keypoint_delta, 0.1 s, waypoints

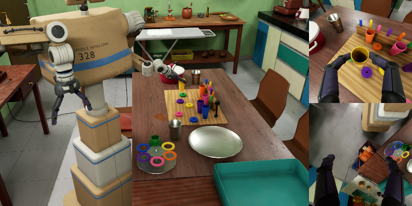R -323 521 884, 0 100 0, 74 0 68, 126, tips 0 -74 146, 0 74 147. L 165 731 1652, 65 62 45, 57 1 -83, 38, tips 0 27 146, 0 -28 146. Base. Camera 882, -1 48 88, 100 2 0

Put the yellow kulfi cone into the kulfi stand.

R500500499 L529469454502499475534499458t500486496i500520494 B501500500
